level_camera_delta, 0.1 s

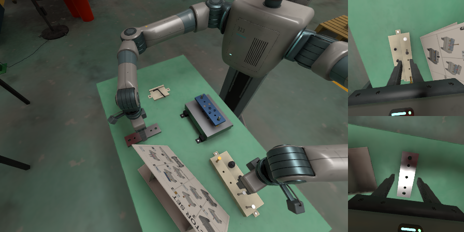R -171 692 348, 0 100 0, -46 0 89, 78. L 248 608 97, 0 100 1, -89 0 -45, 26. Base. Camera 741, -1 84 54, 100 1 0

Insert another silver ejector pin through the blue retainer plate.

R500500500 L506508472499500500500 B500500500
